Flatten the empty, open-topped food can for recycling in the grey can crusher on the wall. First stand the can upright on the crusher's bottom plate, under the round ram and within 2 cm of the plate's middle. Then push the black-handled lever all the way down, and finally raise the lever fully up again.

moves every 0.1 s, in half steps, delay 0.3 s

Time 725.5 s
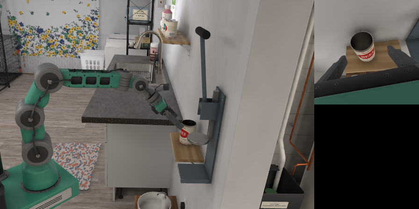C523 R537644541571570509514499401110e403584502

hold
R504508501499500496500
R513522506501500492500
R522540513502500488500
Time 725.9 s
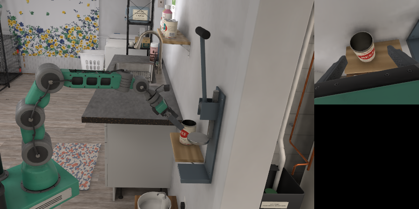C523 R538644541571570510514500401110e404584502

R533554515502500484496
R539556514502500484500
R545550513503500483495
R544540509503500483500
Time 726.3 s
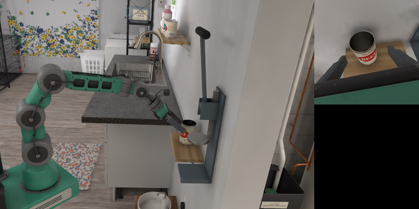C523 R542650543576564510514500401110e405585503

R544536507502500486495
R539526506502500488500
R531520503502500490500
R519512503
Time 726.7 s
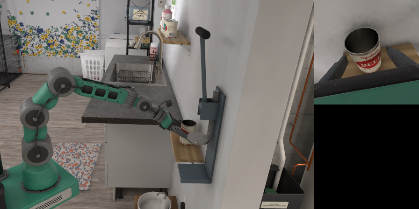C523 R551661545583555511513500401101e413589506

hold
hold
R500500500500498498495
hold
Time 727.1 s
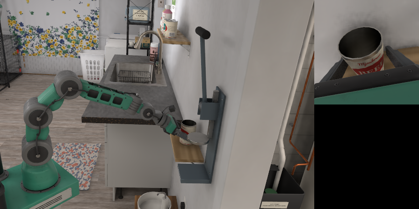C523 R557664546586550512513500401100e419592508

R500500498500500500495
hold
R500500500500500500495
hold
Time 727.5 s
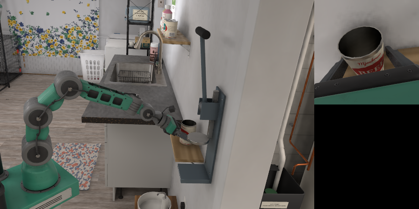C523 R557664546586550512514500401095e419592508

R500500500500500500495
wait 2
R500500500500500500495
hold
R500500500500500500495
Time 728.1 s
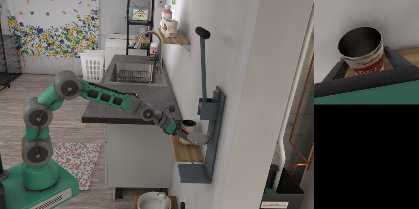C523 R556664546586550512514500401090e419592508

hold
R500500500500500500495
hold
R500500500500500500495
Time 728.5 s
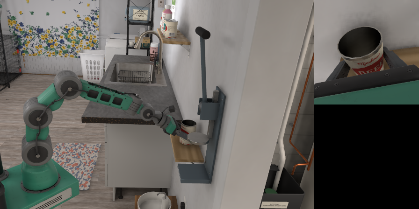C523 R556664546586550512514500401080e419592508

hold
R500500500500500500495
hold
R500500500500500500495
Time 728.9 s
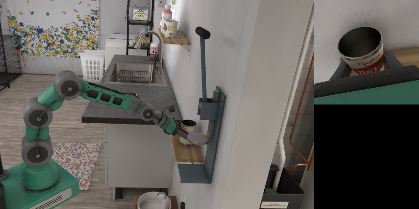C523 R556664546586550512514500401070e419592508

R500500500500500500504
R500496500
R500490500
R500484500
R500480500
R500482500
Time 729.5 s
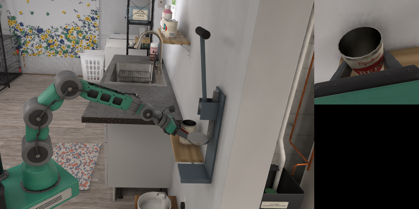C523 R556664546586550512514500401069e419592508

hold
hold
R500500498
R497500478
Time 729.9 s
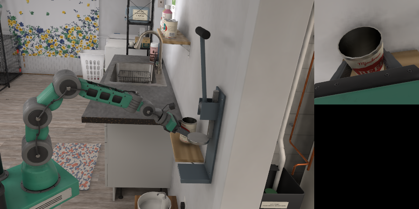C523 R556660546586550512514500401069e417592508

R494500450
R492498422
R490498406
R488500399
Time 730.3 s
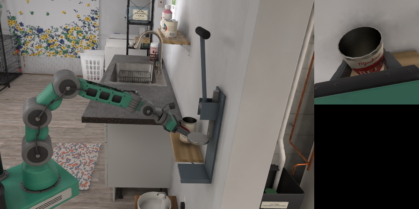C523 R556660545586550512514500401069e417591507

R492500396
R496500397
R499502401
R504502404
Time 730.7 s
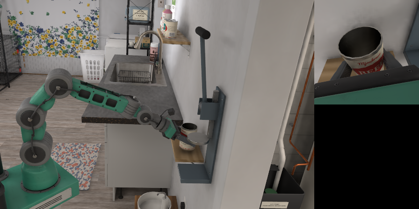C523 R554660525586549512514500401069e412589500

R510502409
R515504411
R514506419
R510516444
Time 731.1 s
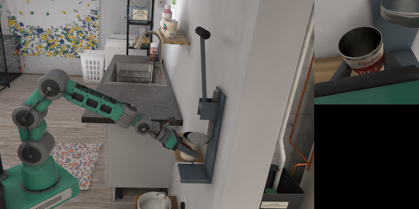C523 R554660504586550512514500401069e410588494

R506524473
R503518491
hold
hold
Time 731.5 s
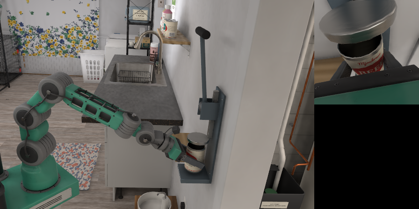C523 R556662487586550512514500401069e414590489

hold
R500500500500500500531
hold
hold
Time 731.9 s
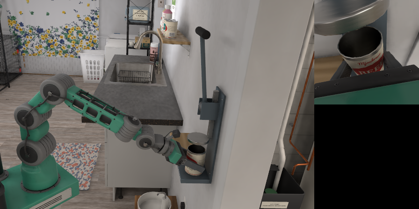C523 R557664486586550512514500401069e415590489

hold
hold
hold
hold
hold
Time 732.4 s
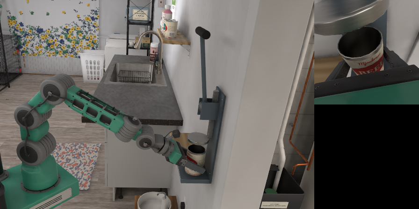C523 R557664486586550512514500401088e415590489

R498498500
R481490497
R463478494
R440464491
R428456491
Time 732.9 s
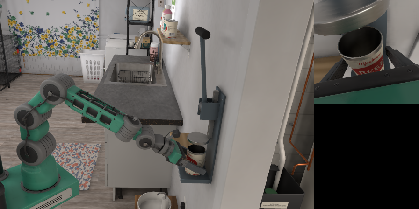C523 R556664486586550512514500401100e415590489

R428456491
R438464491
R465480493
hold
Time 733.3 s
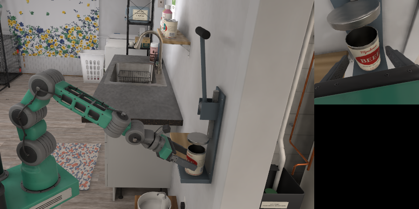C523 R545658484586549512514500401100e403586491

hold
hold
R490462498514504500496
R481424495528510498492
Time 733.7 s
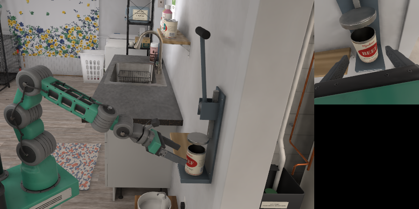C523 R536652483586549512514500401100e394584493

R475404494534510495500
R477404495536510495488
R479400493536510495500
R479402493536510497496
